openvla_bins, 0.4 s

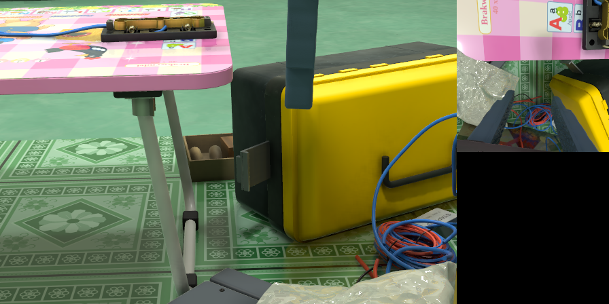R 68 -71 722, 1 84 55, 11 -54 83, 59. Camera 413, -2 -94 -33

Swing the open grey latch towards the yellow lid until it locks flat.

129 125 137 137 132 137 0
